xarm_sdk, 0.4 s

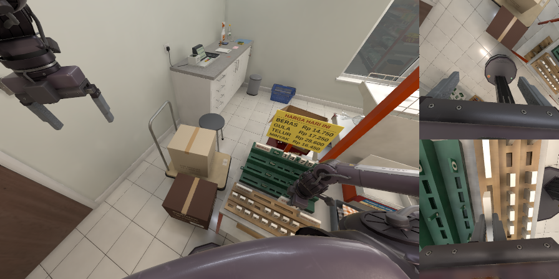R 259 -449 130, 0 0 -100, -76 65 0, 11. L 474 227 596, 0 0 -100, 0 -100 0, 110. Base. Head -14 48. Camera 131 -21 829, 65 -16 -74, -24 -97 0
right.set_servo_cartesian([259.2, -448.9, 129.9, -179.9, 0.1, -130.8])
right.set_gripper_position(83)
left.set_servo_cartesian([474.4, 226.6, 596.2, -179.9, 0.2, 0.0])
left.set_gripper_position(850)
base.move(0.0, 0.0, 0.0)
head.move(-13.7, 47.9)

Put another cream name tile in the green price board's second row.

right.set_servo_cartesian([345.2, -441.3, 178.5, -180.1, 1.8, -130.8])
right.set_gripper_position(0)
left.set_servo_cartesian([475.1, 226.8, 595.8, -180.0, 0.1, 0.1])
base.move(0.0, 0.1, 0.0)
